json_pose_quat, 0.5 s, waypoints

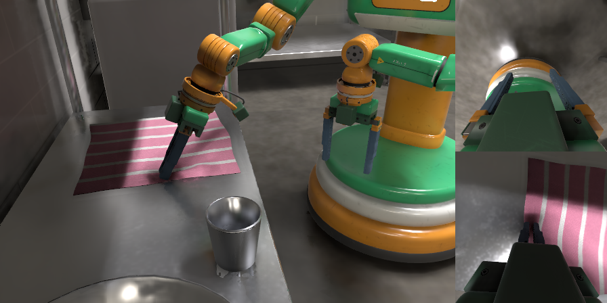R 523 -257 316, 36 -31 -88, -64 -77 0, 8. L 224 -40 266, 0 0 -100, 0 -100 0, 80. Camera 901 220 682, -66 -57 -49, -63 77 -4
{"right": {"position": [0.523, -0.257, 0.316], "rotation": [0.085, 0.911, -0.330, 0.230], "gripper": 0.008}, "left": {"position": [0.224, -0.040, 0.266], "rotation": [0.000, -1.000, 0.000, 0.000], "gripper": 0.080}}

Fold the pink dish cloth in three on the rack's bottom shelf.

{"right": {"position": [0.521, -0.258, 0.311], "rotation": [0.086, 0.913, -0.330, 0.225], "gripper": 0.009}}
